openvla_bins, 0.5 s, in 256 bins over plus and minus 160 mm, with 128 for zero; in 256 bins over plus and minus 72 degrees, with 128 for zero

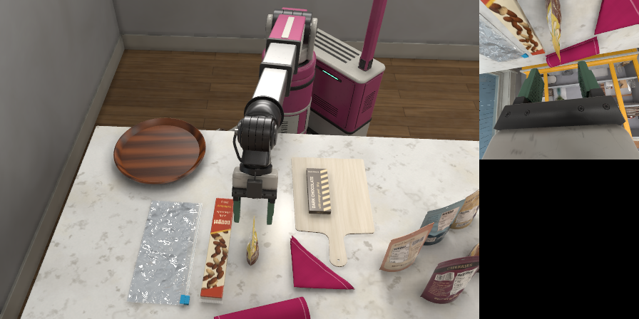R 30 123 1027, -4 96 27, 100 6 -6, 60. Camera 986, -1 -68 -74

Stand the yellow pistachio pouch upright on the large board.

127 131 130 128 128 128 162
